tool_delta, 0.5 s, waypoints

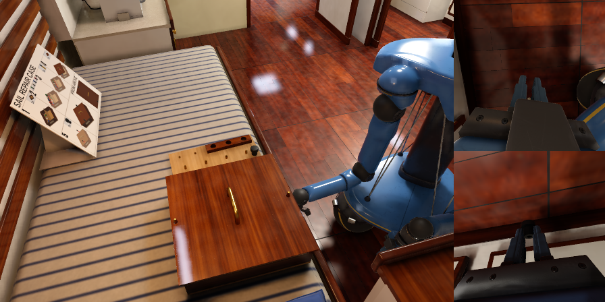R 175 1364 841, -37 92 -9, 23 0 -97, 19. L 547 1220 594, -34 94 0, 0 0 100, 14. Base. Camera 1484, -5 70 71, 100 7 0

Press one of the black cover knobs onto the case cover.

R501499496500501500497 L501500498 B500500500
